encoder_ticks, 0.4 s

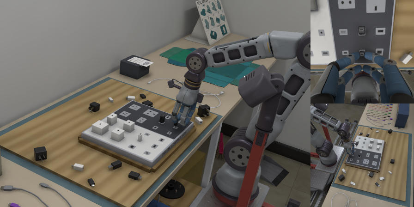R joints -1 -23 140 0 56 91, 573 6 86, 12 0 -99, 0 -100 0, 9, tips 18 -13 146, 18 13 146, -18 8 145, -18 -9 145. Torso joints 243. Base. Camera 108 1214 789, 39 -81 -45, -87 -48 11
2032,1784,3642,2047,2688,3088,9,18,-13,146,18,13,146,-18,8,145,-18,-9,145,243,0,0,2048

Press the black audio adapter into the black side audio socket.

2031,1794,3634,2045,2709,3089,0,18,-9,145,18,8,144,-18,8,145,-18,-9,145,243,0,0,2048
